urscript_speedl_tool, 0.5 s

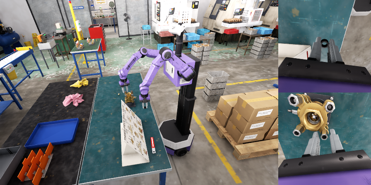R -192 825 1278, 0 100 0, -90 0 -43, 29. L 5 880 1078, 0 100 0, 100 0 4, 21. Base. Camera 982, -3 55 83, 100 6 0

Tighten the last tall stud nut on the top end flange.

speedl(in_tool([-0.007, 0.000, -0.063, -0.02, 0.00, -0.07]), a=5) # right
rq_move(176) # right
speedl(in_tool([0.074, -0.028, 0.011, 0.74, 0.12, -0.02]), a=5) # left
rq_move(226) # left
set_base([0.000, 0.000, 0.000])
